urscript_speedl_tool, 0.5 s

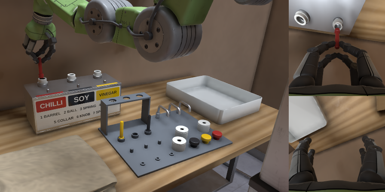R 75 244 1231, 0 100 0, -98 0 -22, 126, tips 18 -74 147, 18 74 147, -18 74 147, -18 -74 147. L -368 253 901, -30 91 29, -72 -1 -70, 5, tips 18 11 146, 18 -10 146, -18 -5 145, -18 5 145. Base. Camera 501, 3 39 92, 100 -6 0

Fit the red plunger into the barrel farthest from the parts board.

speedl(in_tool([-0.001, 0.001, 0.001, 0.00, 0.00, 0.00]), a=5) # right
rq_move(0) # right
set_thumb([0.000, 0.000, 0.000]) # right
set_index([0.000, 0.000, 0.000]) # right
set_middle([0.000, 0.000, 0.000]) # right
set_ring([0.000, 0.000, 0.000]) # right
speedl(in_tool([-0.011, 0.002, -0.024, 0.00, 0.00, 0.00]), a=5) # left
rq_move(255) # left
set_thumb([0.000, 0.000, 0.000]) # left
set_index([0.000, 0.000, 0.000]) # left
set_middle([0.000, 0.000, 0.000]) # left
set_ring([0.000, 0.000, 0.000]) # left
set_base([0.000, 0.000, 0.000])
